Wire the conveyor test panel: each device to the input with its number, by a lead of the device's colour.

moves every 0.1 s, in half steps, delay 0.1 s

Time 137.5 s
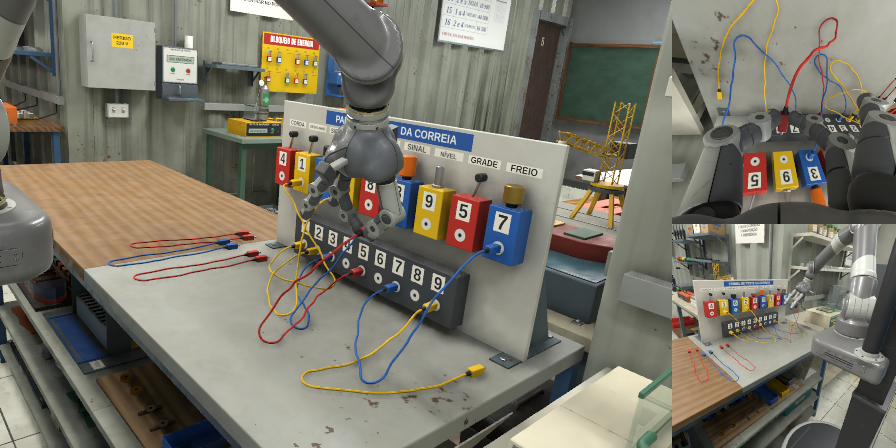C516 R520560456509593535426483565007t500485674i530600674m500515676r470595676e431449403

R597510533508498498500
R590520547508500498500
R583526559
R576528565503500497500
R560524557
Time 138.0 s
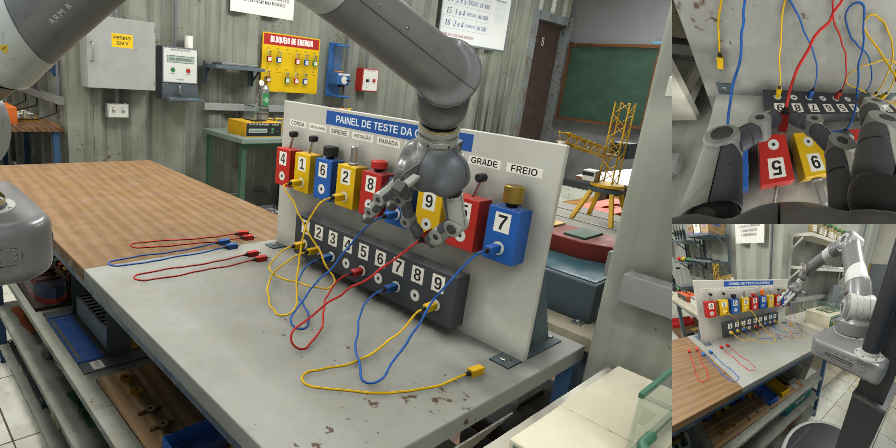C516 R544565469508591540425479562007t500485674i530600674m500515676r470595676e452468408

R544516542
R523506525
hold
R500498500
hold
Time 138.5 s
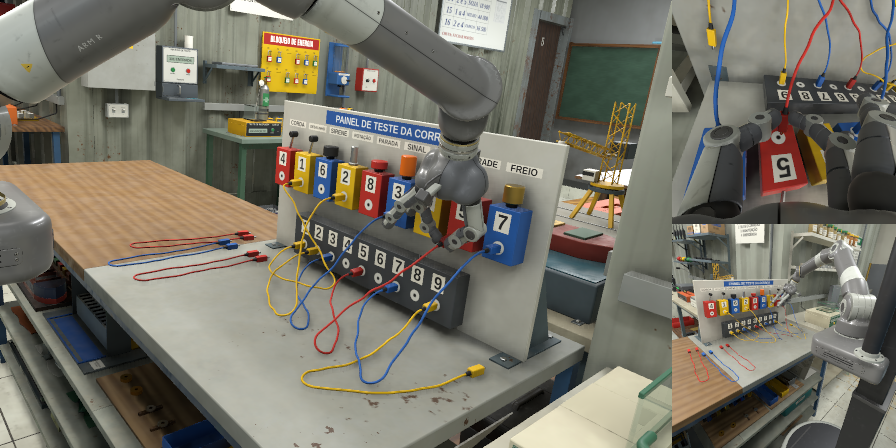C516 R551568475509591540425480563007t500485674i530600674m500515676r470595676e457474413

hold
R503502503500504500500
R505502505500506500500
R508502508
R509500510
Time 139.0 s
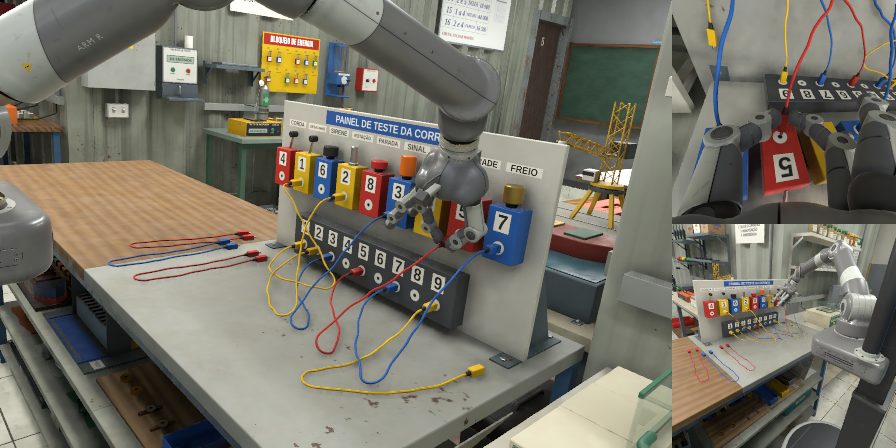C516 R552568476510591540426480565007t500485674i530600674m500515676r470595676e458475414

R508500508
R510498506
R507494504
R507488504
R505486505
